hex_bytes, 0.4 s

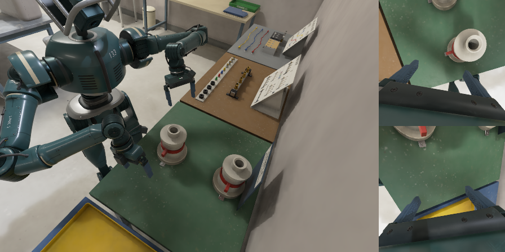R -120 650 351, 29 94 -16, 83 -34 -45, 110. L 29 560 670, 22 95 -21, -85 8 -51, 110. Base. Camera 812, 8 74 67, 99 -11 0

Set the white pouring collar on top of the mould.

8008008008008008000007907547BE81F7E3817000800800800
